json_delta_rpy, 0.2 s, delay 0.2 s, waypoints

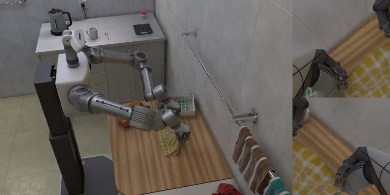R 611 -278 106, -15 0 -99, 98 8 -15, 0, tips 18 47 133, 24 60 135, 6 58 135, -11 51 129. L 610 -97 107, -15 0 -99, -98 9 15, 0, tips 18 -46 133, 28 -59 136, 5 -57 135, -12 -56 129. Base. Camera 237 -1408 1400, 12 76 -63, 98 -18 -3

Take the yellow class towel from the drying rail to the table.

{"right": {"position": {"x": 20.3, "y": -0.7, "z": -25.7}, "rotation": {"roll": 0.0, "pitch": -0.1, "yaw": 0.0}, "thumb": {"thumb_x": 2.0, "thumb_y": 21.7, "thumb_z": -10.2}, "index": {"index_x": -2.8, "index_y": -16.8, "index_z": -7.3}, "middle": {"middle_x": -0.1, "middle_y": -7.4, "middle_z": -3.8}, "ring": {"ring_x": 0.0, "ring_y": -0.2, "ring_z": 0.5}}, "left": {"position": {"x": 20.4, "y": -0.1, "z": -25.9}, "rotation": {"roll": 0.1, "pitch": 0.1, "yaw": 0.0}, "grip": 0.01, "thumb": {"thumb_x": 2.7, "thumb_y": -23.4, "thumb_z": -10.6}, "index": {"index_x": -5.4, "index_y": 15.9, "index_z": -7.0}, "middle": {"middle_x": 0.0, "middle_y": 8.4, "middle_z": -4.4}, "ring": {"ring_x": 0.0, "ring_y": 0.2, "ring_z": -0.1}}, "base": {"forward": -0.1, "left": 0.0, "turn_left": 0.0}}
